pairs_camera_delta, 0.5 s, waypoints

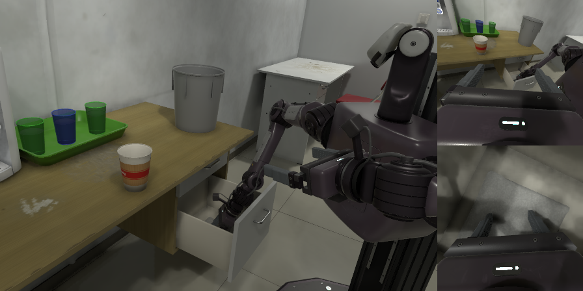R -23 358 1371, -57 76 31, -3 -40 92, 75. L 144 30 626, -50 -14 86, 85 -26 45, 110. Camera 1231, 8 -91 -40

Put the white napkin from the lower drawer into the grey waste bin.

R: position x=+0 y=+6 z=+3 | L: position x=+0 y=+0 z=+0 rotation rx=+0.0 ry=+0.0 rz=+0.1
